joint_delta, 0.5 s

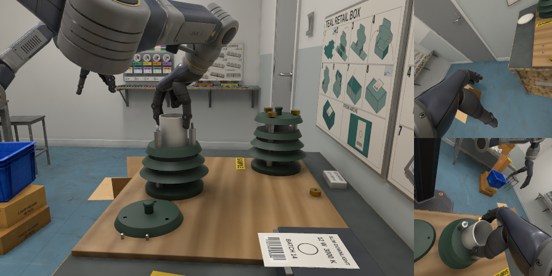R joints 53 57 -78 78 92 -90 -85, 447 -200 181, 0 1 -100, -27 96 0, 58, tips 15 8 124, 24 81 126, 7 81 125, -10 43 56, -22 42 51. L joints 17 9 1 119 11 -92 -14, 436 273 219, 0 0 -100, -100 0 0, 96, tips 15 12 123, 21 -106 124, 4 -106 125, -13 -107 122, -28 -104 102. Torso joints 688. Base. Camera 67 -813 321, 60 76 -25, 79 -62 0

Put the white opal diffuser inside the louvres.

R498494490489493512490485t502519498i498491500m500491498r500500500l500500500 B500500500
